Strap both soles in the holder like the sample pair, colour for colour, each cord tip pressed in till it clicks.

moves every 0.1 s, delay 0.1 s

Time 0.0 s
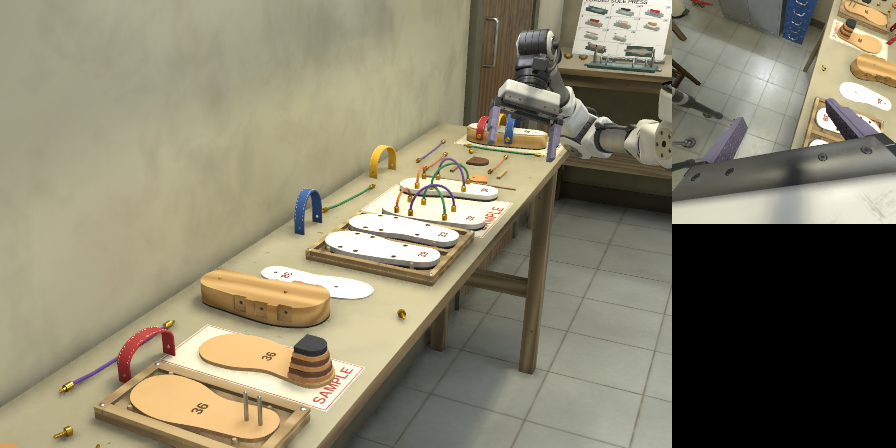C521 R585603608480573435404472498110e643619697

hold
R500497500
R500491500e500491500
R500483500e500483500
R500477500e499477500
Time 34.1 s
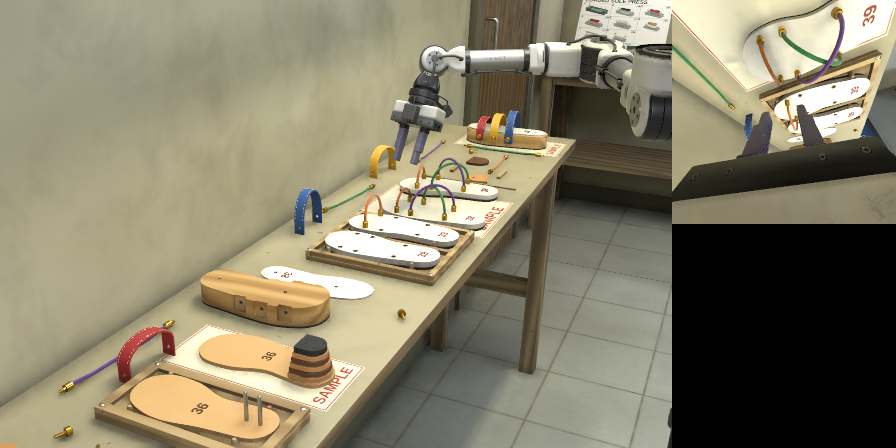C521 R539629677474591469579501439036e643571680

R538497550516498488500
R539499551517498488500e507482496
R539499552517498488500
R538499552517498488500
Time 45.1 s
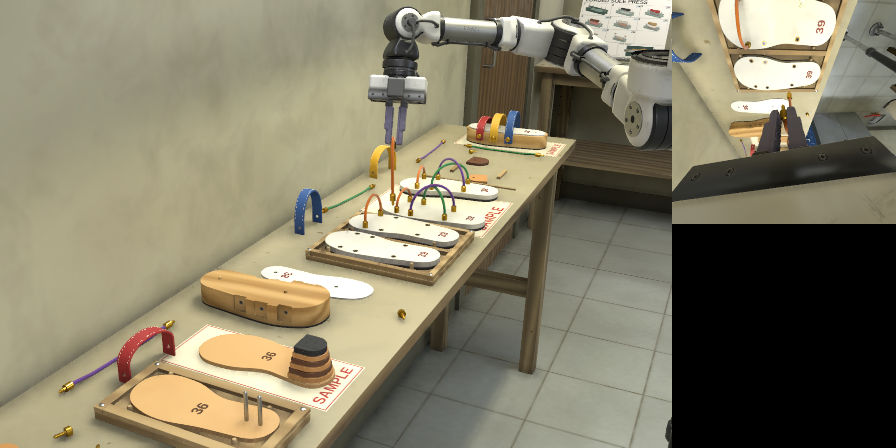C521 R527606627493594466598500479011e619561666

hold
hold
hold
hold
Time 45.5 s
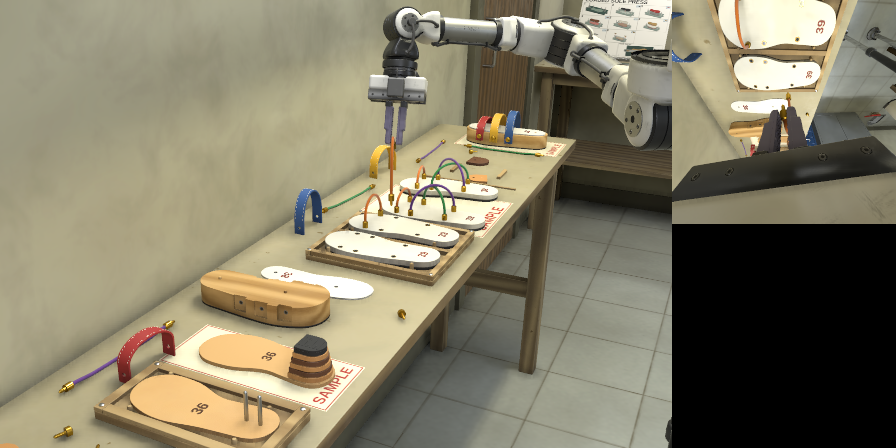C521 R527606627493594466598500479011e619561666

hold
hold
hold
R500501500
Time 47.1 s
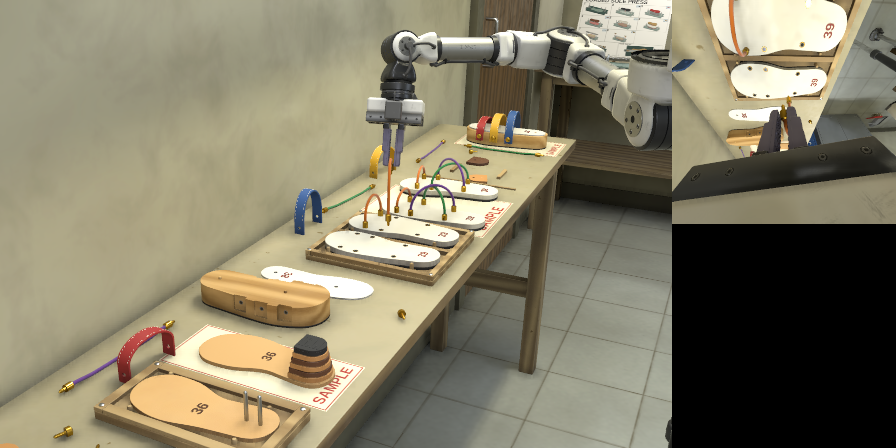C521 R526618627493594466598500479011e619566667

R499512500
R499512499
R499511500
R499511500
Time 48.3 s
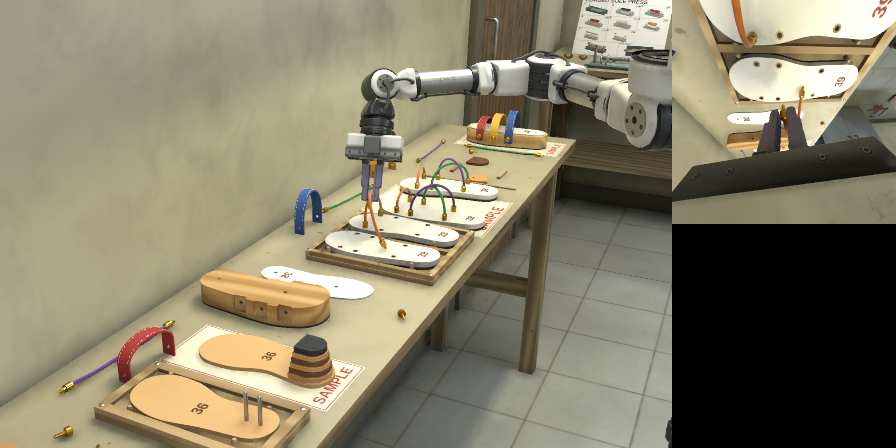C521 R514635621491589456598500480011e609579665

R474522489493500502500
R479521491494501502500
R485518493495501501500
R490513496497500501500
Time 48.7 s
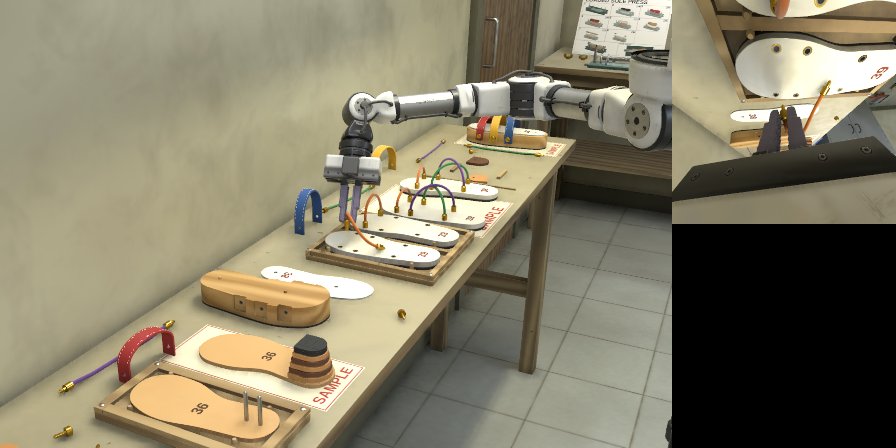C521 R504645616489584447598500480011e600588661

R493508497498500501500
hold
hold
hold
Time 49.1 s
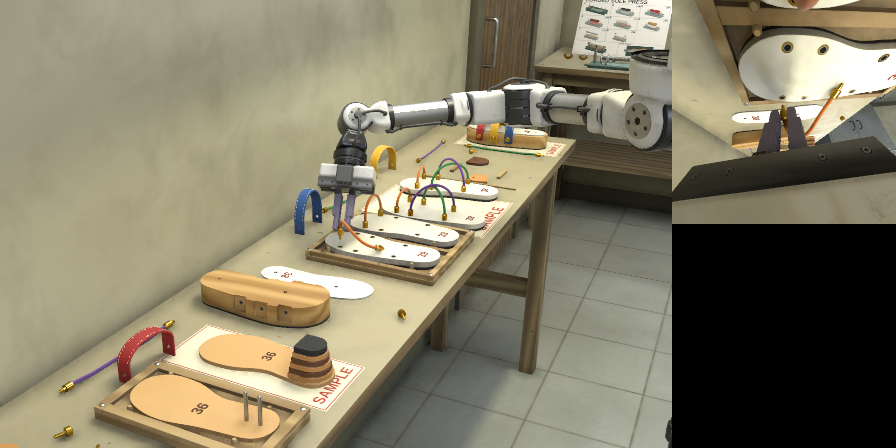C521 R501648615489582444598500479011e598592659

R500500500
hold
hold
R500503500500500499500
R500505500
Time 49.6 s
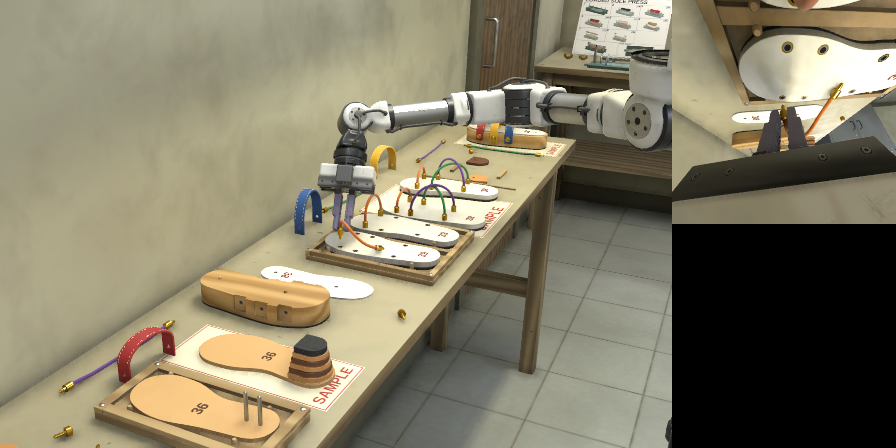C521 R501648615489582445598500479011e598592659

R500506500500500498500
R500506500499500498500
R500506498
R500505498
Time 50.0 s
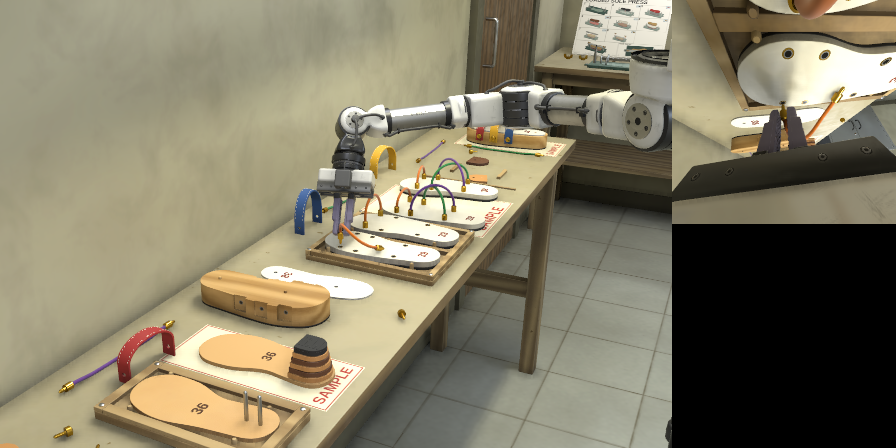C521 R501651615491582444598497480011e596593658

R500504499
R500504500
hold
hold
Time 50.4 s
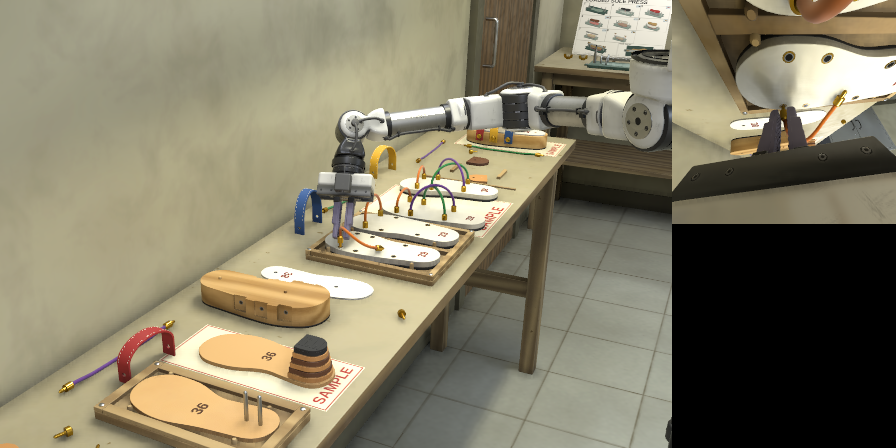C521 R501652615491582444598497480011e596594658

hold
R500504500
R500507500
R500508500
R500509500501500499500
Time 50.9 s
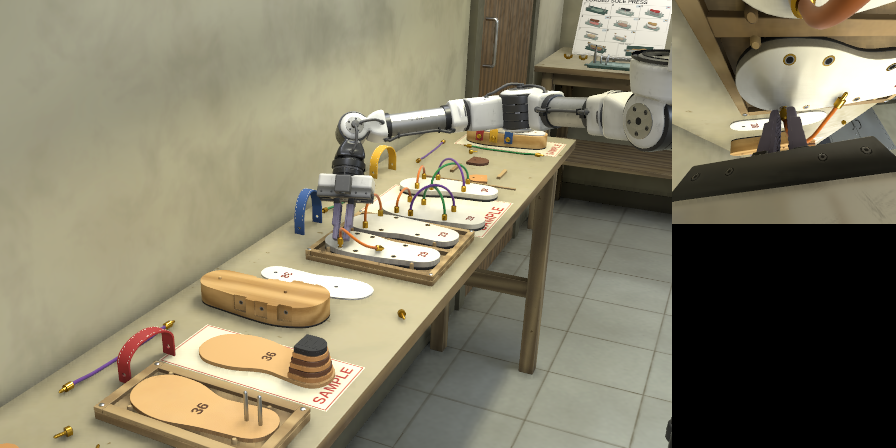C521 R501653615490582443598497480011e596594658

R500510500
R500510500
R500510500
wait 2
R500506500
R500502500502500499510e501501500
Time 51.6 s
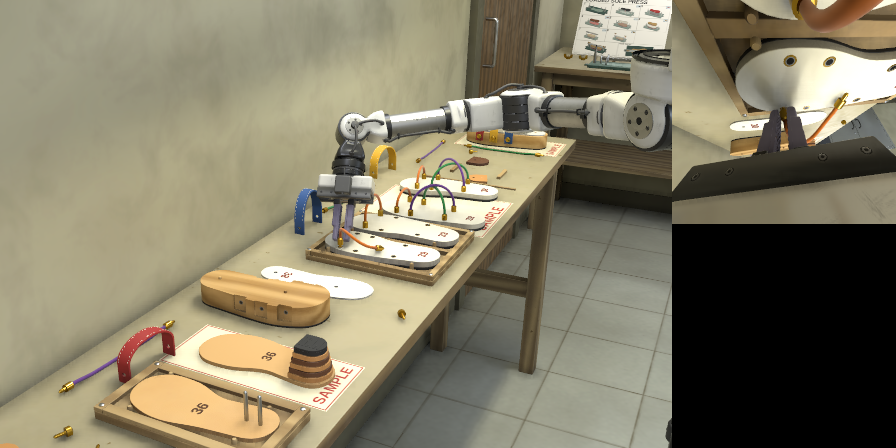C521 R501653615491582443598497480011e596595657

R500501500501500499505
R500500500501500500500
hold
R500499500501500500489
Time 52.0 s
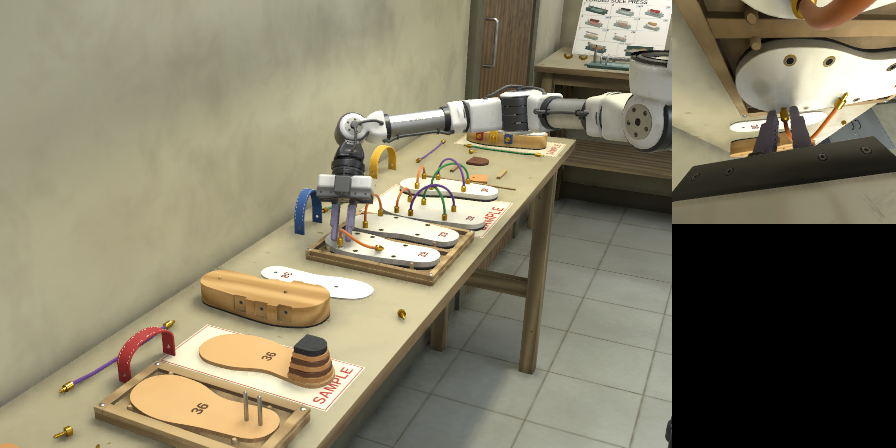C521 R501653614491582444598497480021e596595657

R500499500505500499500
R500497499510500498500
R500495498518500497500
R500493498525499496505
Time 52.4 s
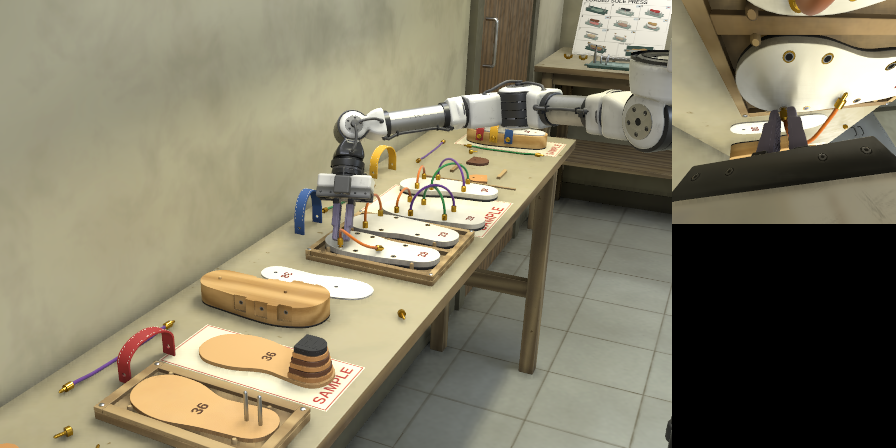C521 R501653614492587450598497480011e595591657

R500494497529499495500
R500496498528500495500
R500498498521500496500
R500499499514500498484
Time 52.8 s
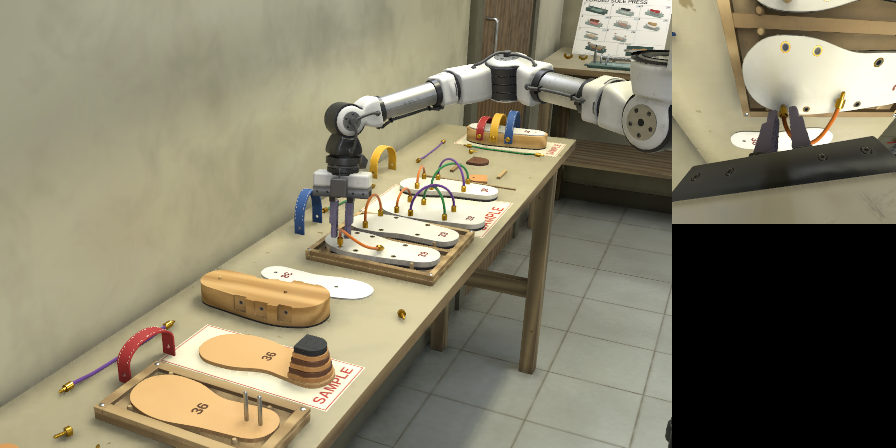C521 R501650614498599488598499480016e585574652

R500500500507500499500
hold
hold
hold
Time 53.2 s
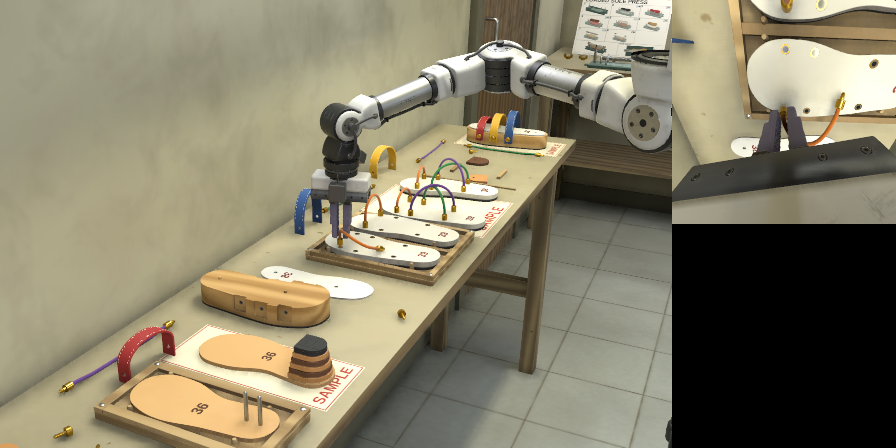C521 R501650614500600502598500480005e582570649

hold
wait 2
R500504500
R500507500
R500508500
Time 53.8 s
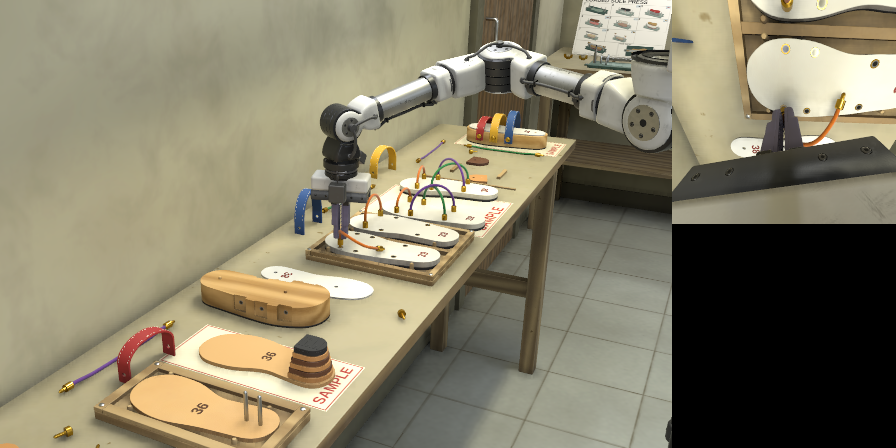C521 R501650614500600501598500480004e581570649

R500510500
R500512500
R500514500
R500515500
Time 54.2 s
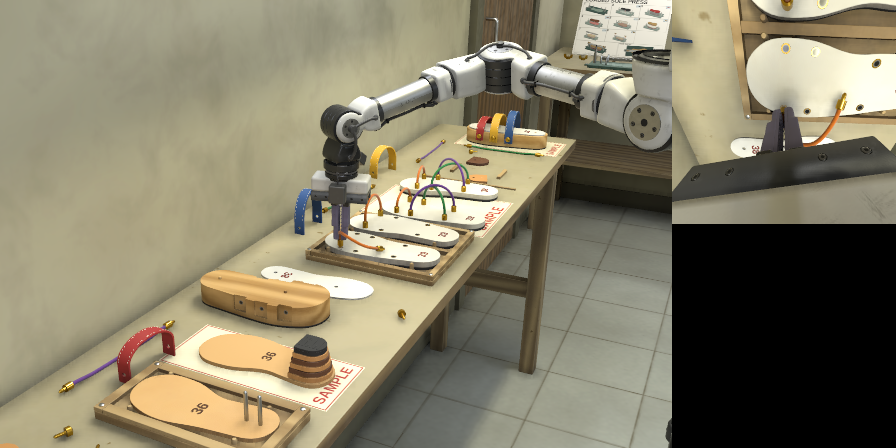C521 R501651614500600501598500480004e581571649

R500516500
hold
hold
hold
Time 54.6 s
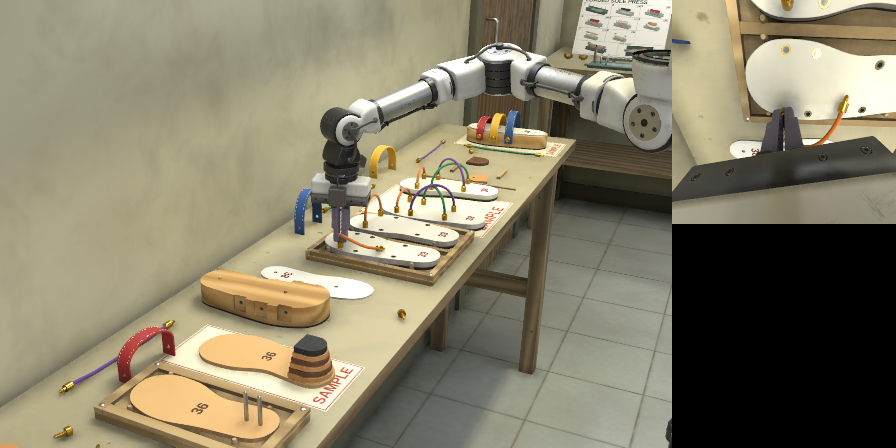C521 R501652614500600502598500480004e581572649

R500506499
R500501499500500500516
R500500498
hold
R500501499
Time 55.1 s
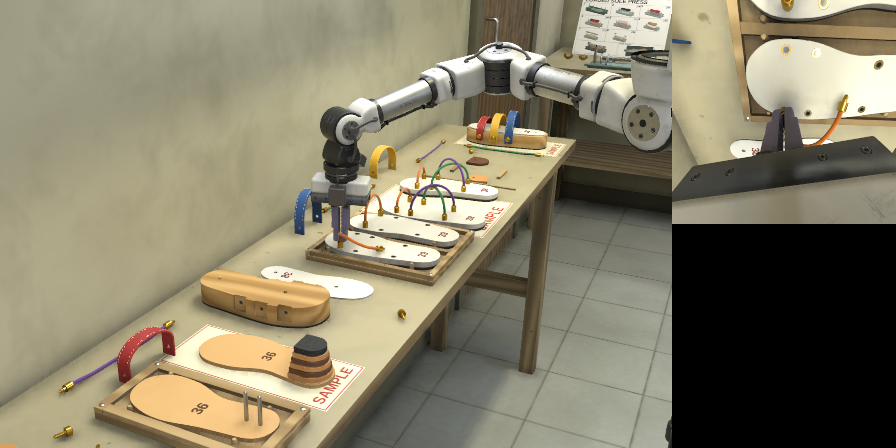C521 R501652614500600502598500480010e581571649

hold
R500497501
R500493500
R500488499
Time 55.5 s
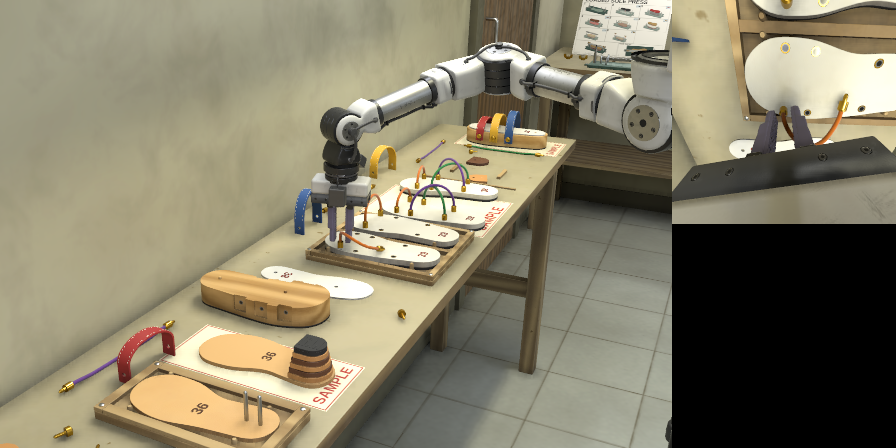C521 R501652614500600502598500480020e581571649

R502484499501501499500
R505483498505504498500
R508484495510507497512
R513490492515510495500
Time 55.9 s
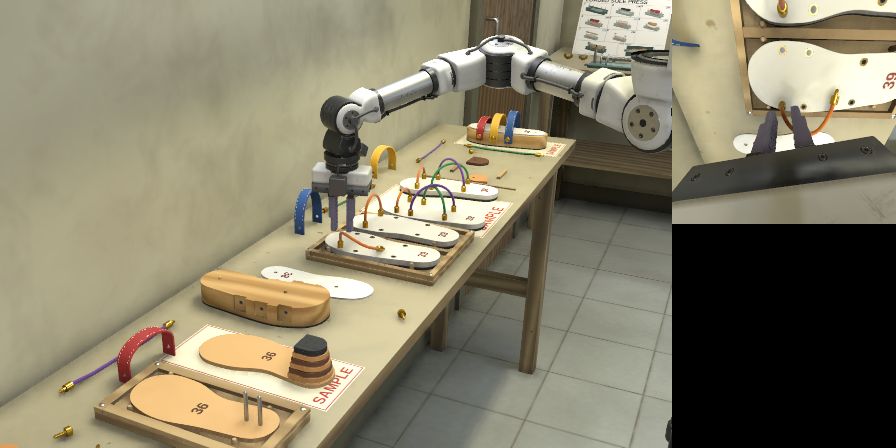C521 R502645613501600505597500477020e581566648

R517494490519513493500
R521498489522515491500e475489472
R523500489524517489500
R522504490522517487500
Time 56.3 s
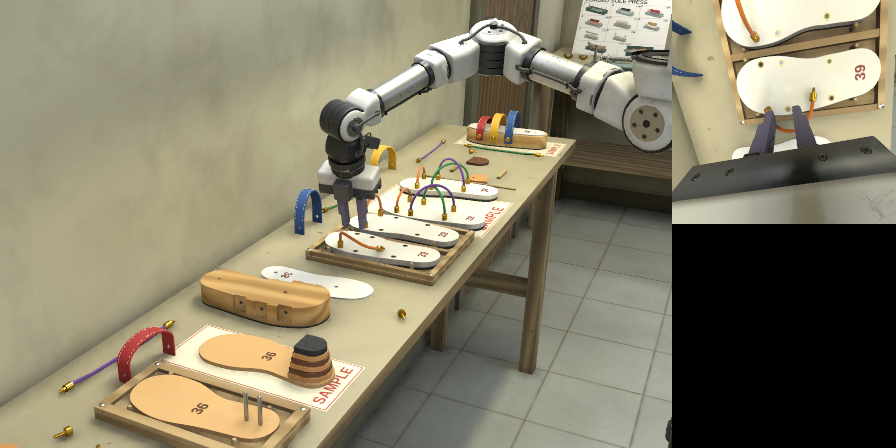C521 R509642609514594530591499459032e574559639

R520507492519515487500
R517510495515512489500e479508472
R513512497511509492500e485503476
R507511500506505495500
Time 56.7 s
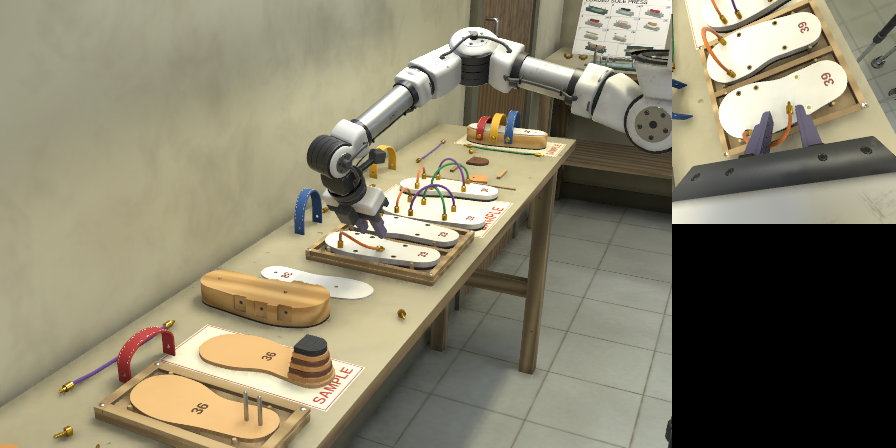C521 R518645606538578550580499440032e563561625

R504509502502502498500
R502506502
R500502501500500500500
hold
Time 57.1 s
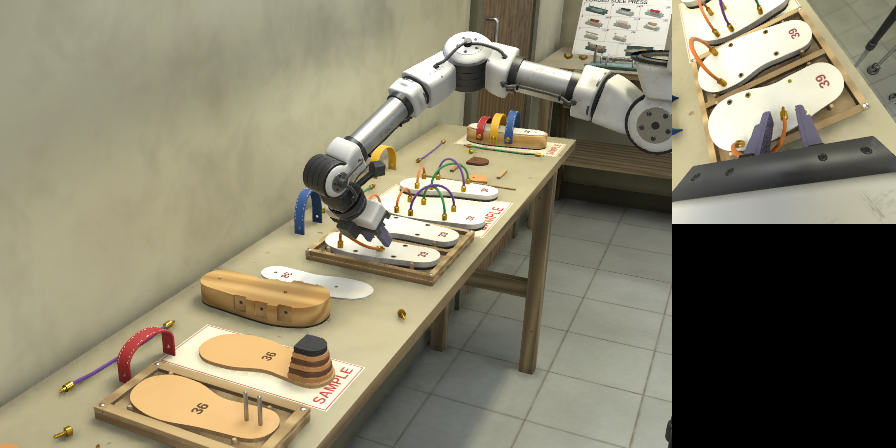C521 R520648606544573552577500436032e560563621

R500500500
hold
hold
R500500500500500500492
R499502500498500502500
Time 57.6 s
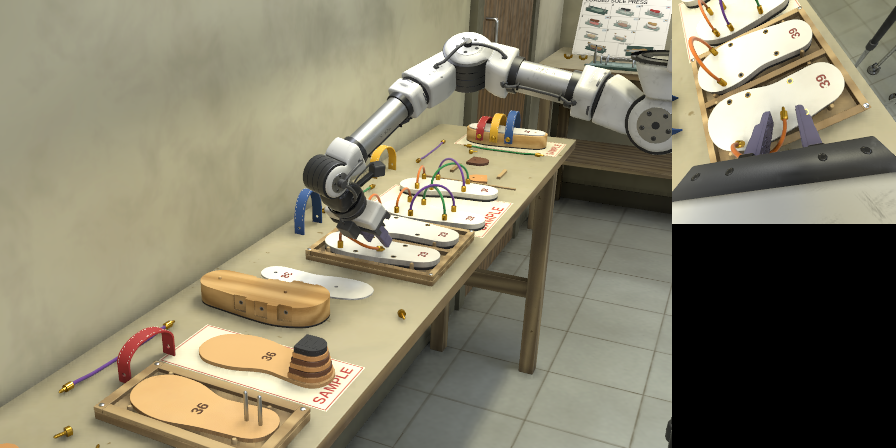C521 R520648606544573552577500436032e560563621

R499505500496500504500
R500506500495500505500
R500506500495499505500
R500505501
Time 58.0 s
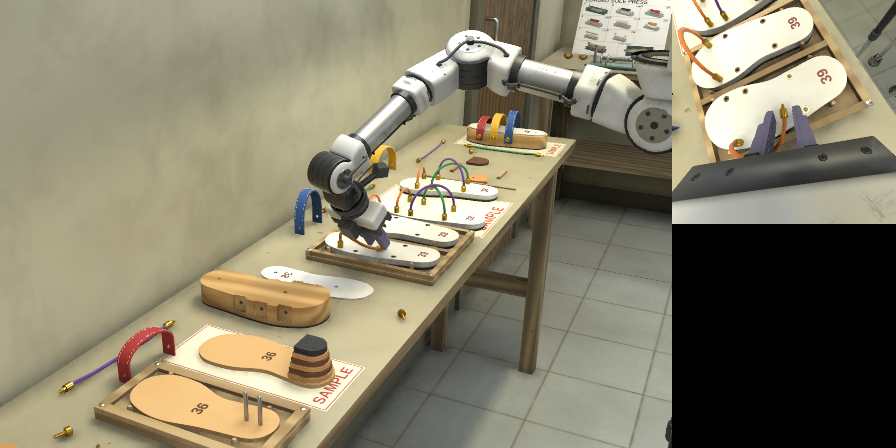C521 R520650606540578548577500436024e562563624

R500504501
R500505501
R500505501
R500505501
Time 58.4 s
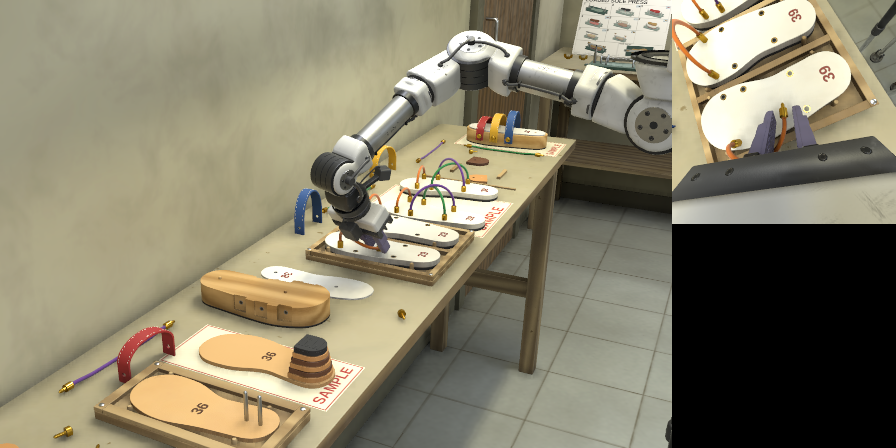C521 R520653607538579547577500437024e563563626

R500505501
R500505501
R500500500
hold
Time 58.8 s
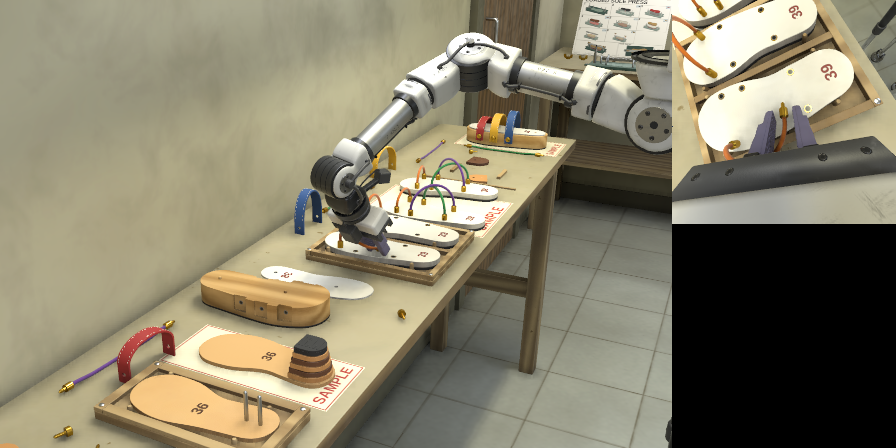C521 R520654607538579547577500437024e563564626

hold
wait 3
R500500500500500500476
R500500500499501500500
hold
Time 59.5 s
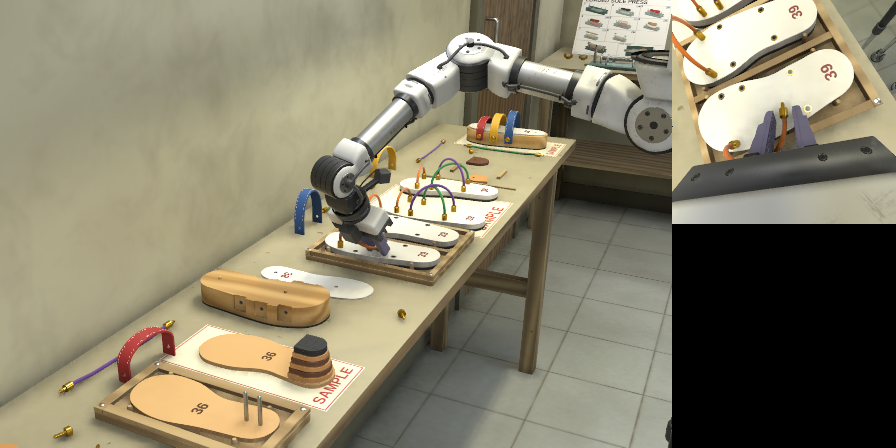C521 R520654607538579547577500437024e563564626

R500501500
hold
hold
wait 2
R500497500498500501500
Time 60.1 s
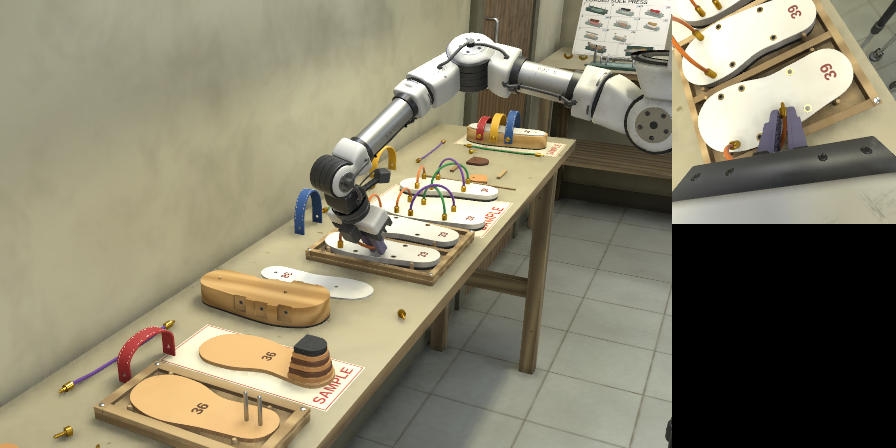C521 R520654607539580546577500436010e563564626

R499493501496500503500
R498488505493500506500
R497486508490500509500
R495485512485500512500
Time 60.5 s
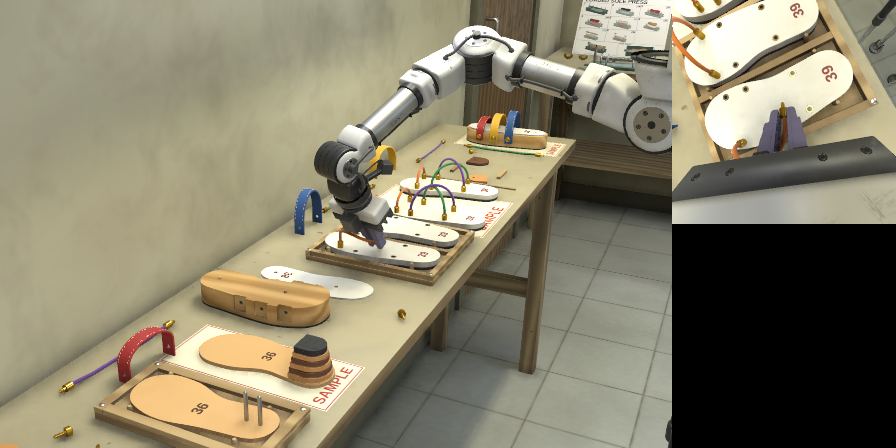C521 R519650608533585540577500436010e566561630

R493485516481500516500
R492488521478500519500
R490491524476500520500
R489494526475500521500
